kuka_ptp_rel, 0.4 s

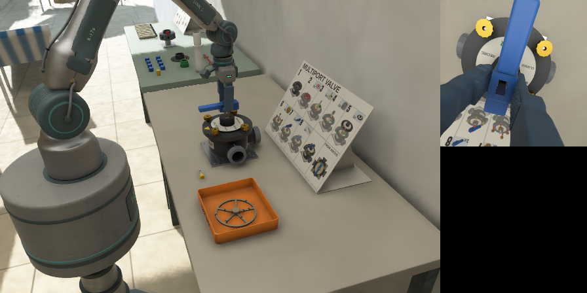R joints -27 29 106 0 44 19, 500 234 179, 0 0 -100, -13 99 0, 29. Torso joints 259. Base. Camera 311 -936 749, 12 84 -53, 98 -17 -5

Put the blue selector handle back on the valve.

PTP_REL {A1 0.07, A2 0.05, A3 -0.23, A4 0.02, A5 0.21, A6 -0.09}
GRIP(0.3)
